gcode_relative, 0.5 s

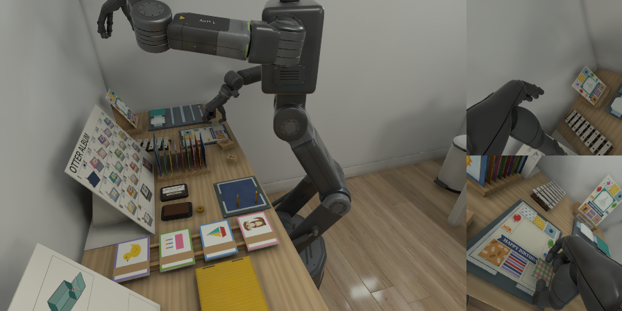R 303 -192 830, 1 0 -100, 93 37 1, 21, tips 17 22 107, 17 70 108, 6 45 65, -10 41 59, -21 41 53. L 561 -6 1268, 1 -5 -100, -100 6 -1, 96, tips 15 12 123, 21 -106 124, 4 -106 125, -13 -107 122, -28 -104 102. Base. Camera 30 986 1419, 14 -83 -54, -99 -13 -5

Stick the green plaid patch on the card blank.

T1 G91 G1 X-3.8 Y1.8 Z-3.1 A0.0 B0.0 C0.0 S5.3
